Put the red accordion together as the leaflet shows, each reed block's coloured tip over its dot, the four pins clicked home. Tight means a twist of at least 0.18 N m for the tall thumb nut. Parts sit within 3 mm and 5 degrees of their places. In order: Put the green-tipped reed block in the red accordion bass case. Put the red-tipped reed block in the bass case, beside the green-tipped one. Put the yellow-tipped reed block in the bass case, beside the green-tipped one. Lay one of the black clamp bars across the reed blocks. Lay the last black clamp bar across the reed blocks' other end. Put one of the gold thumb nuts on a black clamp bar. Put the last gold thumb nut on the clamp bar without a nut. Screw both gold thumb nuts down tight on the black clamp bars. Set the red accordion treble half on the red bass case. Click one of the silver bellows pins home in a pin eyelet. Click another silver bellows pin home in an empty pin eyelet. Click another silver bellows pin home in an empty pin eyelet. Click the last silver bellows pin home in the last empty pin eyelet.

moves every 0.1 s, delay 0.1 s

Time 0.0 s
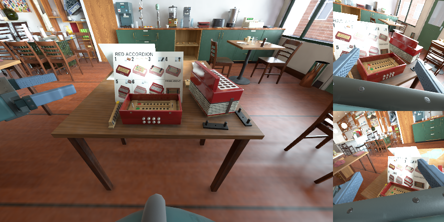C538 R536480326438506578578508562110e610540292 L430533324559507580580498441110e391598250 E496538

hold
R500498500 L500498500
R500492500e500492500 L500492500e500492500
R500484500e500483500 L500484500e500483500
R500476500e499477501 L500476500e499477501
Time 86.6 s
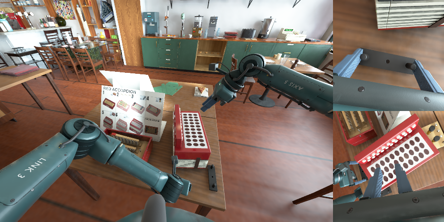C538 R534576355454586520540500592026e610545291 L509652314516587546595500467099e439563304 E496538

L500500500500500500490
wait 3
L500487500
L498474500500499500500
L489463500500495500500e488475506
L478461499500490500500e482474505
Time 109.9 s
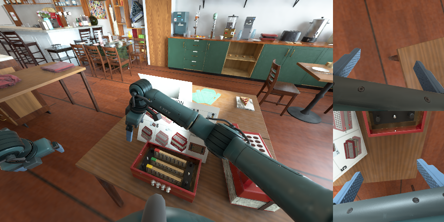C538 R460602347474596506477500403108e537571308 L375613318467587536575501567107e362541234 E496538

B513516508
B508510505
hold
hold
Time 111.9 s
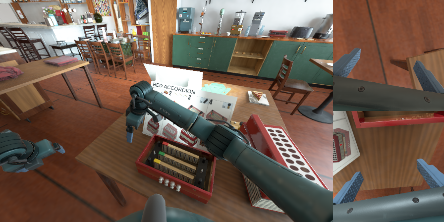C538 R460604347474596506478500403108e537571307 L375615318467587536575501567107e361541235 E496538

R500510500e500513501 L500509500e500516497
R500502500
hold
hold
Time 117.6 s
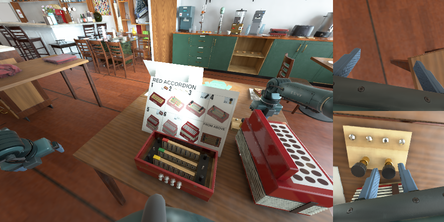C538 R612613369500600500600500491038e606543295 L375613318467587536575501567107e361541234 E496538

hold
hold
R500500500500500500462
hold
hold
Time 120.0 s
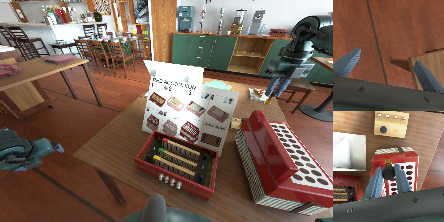C538 R594560355501600500600499495025e613522285 L375613318467587536575501567107e361541234 E496538

R448491490500495501500e492491506
R450493490500495501500
R457495492500496500500
R462497493500497500500
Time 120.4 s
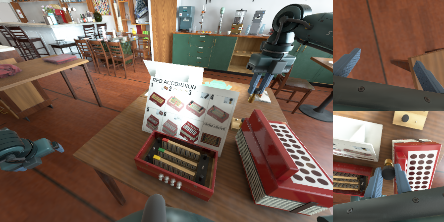C538 R573556351500600500600500502025e609518288 L375613318467587536575501567107e362541234 E496538

R459498492499497501500
R452499490499496501500
R447501489500495500500
R446503489500495500500e478491516
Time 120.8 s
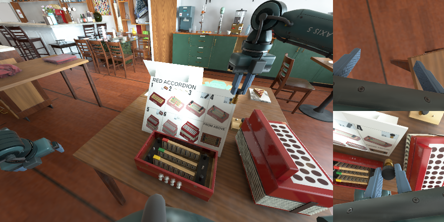C538 R554555347500600500600500507025e602516294 L375613318467587536575501567107e361541234 E496538

R446506489500496500500
R446507489500496500500
R446510489500495500500
R446512489500495501500
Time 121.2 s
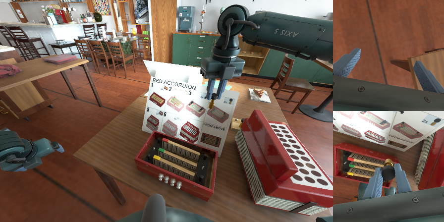C538 R531558342501600500599499514025e591514301 L375613318467587536575501567107e361541234 E496538

R448516489500496501500
R450520488500497501500
R454525488500497500500e468503513
R458531487
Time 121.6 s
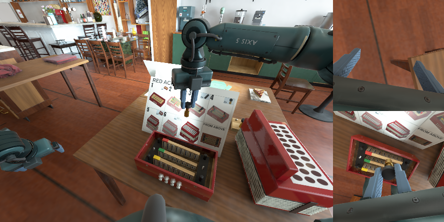C538 R509566337500600500598500519025e577515308 L375613318467587536575501567107e361541234 E496538

R461536487
R463540486
R466540487
R468538487
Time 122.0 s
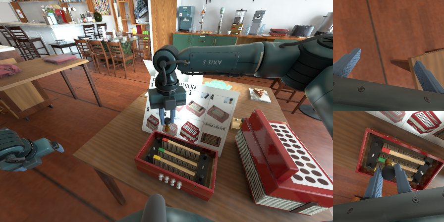C538 R493581331501600500598499521025e564521313 L375612318467587536575501567107e361541234 E496538

R473531490
R480523492
R489512495
hold
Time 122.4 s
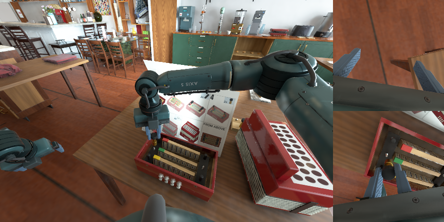C538 R483593327500600500598500521025e555526315 L375613318467587536575501567107e361541234 E496538

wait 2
R500500500
hold
R501502502
R501504503
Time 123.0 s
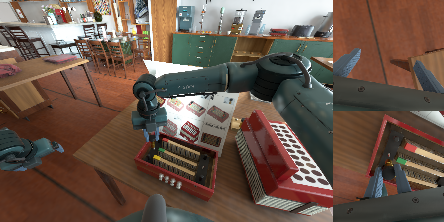C538 R482594327500600500598500521025e555526315 L375613318467587536575501567107e361541234 E496538

R501505503
R501505503
R501505503
R501505502
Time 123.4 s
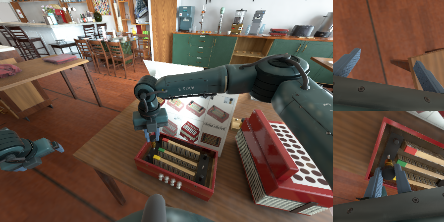C538 R483596329500600500598500521025e555527315 L375613318467587536575501567107e361541234 E496538

R501505501
R500505501
R500505500
R500505500
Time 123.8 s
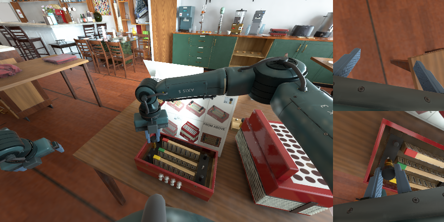C538 R483598329500600500598500520025e555529315 L375613318467587536575501567107e361541234 E496538

R500505500
R500505500
R500505500
R500505500
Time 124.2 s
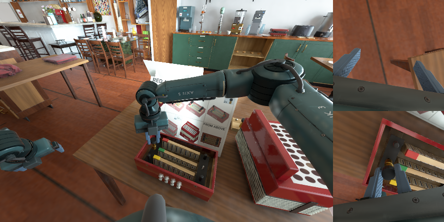C538 R483600329500600500598500521025e555530315 L375613318467587536575501567107e361541234 E496538

R500505500
R500505500
R500505500
R500505500
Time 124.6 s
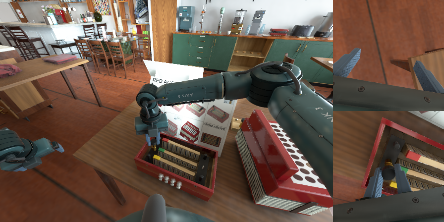C538 R483602329500600500598500521025e555531315 L375613318467587536575501567107e361541234 E496538

R500505500
R500500500
hold
hold
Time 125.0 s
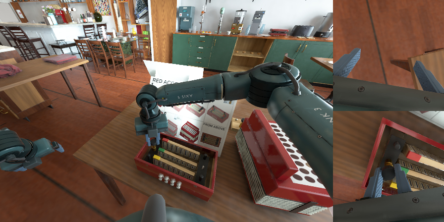C538 R483602329500600500598500521025e555531315 L375613318467587536575501567107e361541234 E496538

hold
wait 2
R501500500500500500516
hold
hold
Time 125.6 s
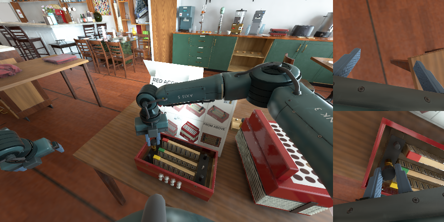C538 R483602329500600500598500521035e555531315 L375612318467587536575501567107e361541234 E496538

hold
hold
hold
R501487500
R506475502
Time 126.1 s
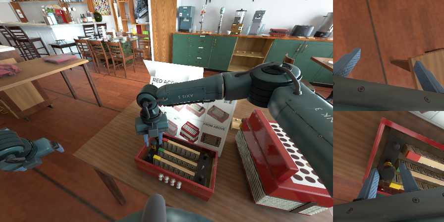C538 R483601329500600500598500521041e555530315 L375613318467587536575501567107e361541234 E496538

R521470507
R538473513
R548476514500502500500
R550477511500503500506
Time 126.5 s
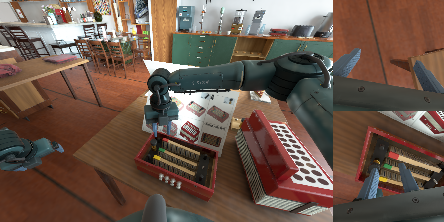C538 R497589334500600500598500519041e569524313 L375613318467587536575501567107e361541234 E496538

R550477509500504500500
R551477508500504500500
R551477508500505500500
R551476509500505499500
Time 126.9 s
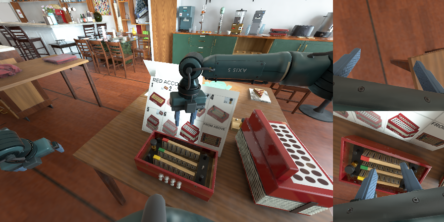C538 R518579337499600501599501513047e587521305 L375613318467587536575501567107e361541234 E496538

R551477508500504499500e533492478
R551477508500504500500
R551477508500505500500
R551477509500505499500
